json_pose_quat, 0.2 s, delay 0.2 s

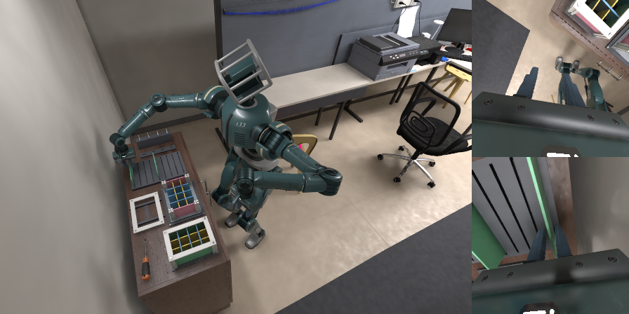R 558 -425 876, 0 0 -100, 94 -34 0, 18. L 349 330 1078, 0 0 -100, 0 -100 0, 44. Base. Camera 741 727 1975, -46 -52 -72, -75 67 -1
{"right": {"position": [0.558, -0.425, 0.876], "rotation": [0.000, -0.819, -0.574, 0.001], "gripper": 0.018}, "left": {"position": [0.349, 0.330, 1.078], "rotation": [0.001, 1.000, 0.000, 0.001], "gripper": 0.044}, "base": [0.000, 0.000, 0.000]}

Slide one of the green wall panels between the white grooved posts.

{"right": {"position": [0.559, -0.425, 0.873], "rotation": [0.000, -0.816, -0.578, 0.001]}, "left": {"rotation": [0.001, 1.000, 0.000, 0.000]}}
